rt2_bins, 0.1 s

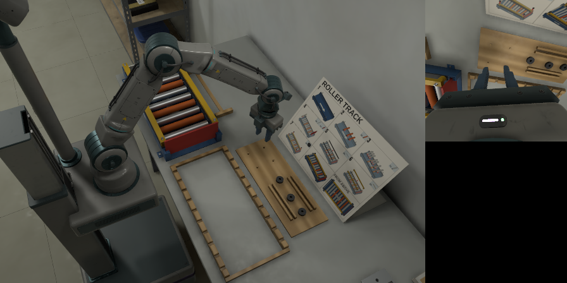R 588 -107 938, 0 0 -100, 30 -95 0, 33. Base. Camera 86 -785 1967, 25 56 -79, 91 -41 0

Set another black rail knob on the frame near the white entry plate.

0 132 109 128 128 128 142 178 128 128 128
